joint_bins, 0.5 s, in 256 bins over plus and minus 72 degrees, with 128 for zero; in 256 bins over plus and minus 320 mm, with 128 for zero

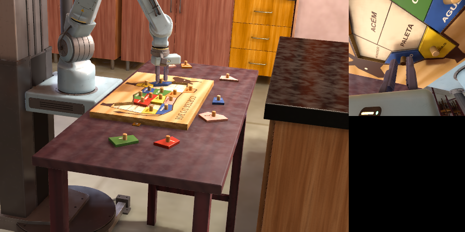R joints 33 20 37 136 -33 34 -111, 397 -8 42, 1 1 -100, -81 -59 -1, 20. Torso joints 466. Base. Camera 846 -1803 575, -20 92 -35, 97 23 5

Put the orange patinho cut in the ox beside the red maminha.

118 120 135 122 136 143 137 72 128 128 128 128
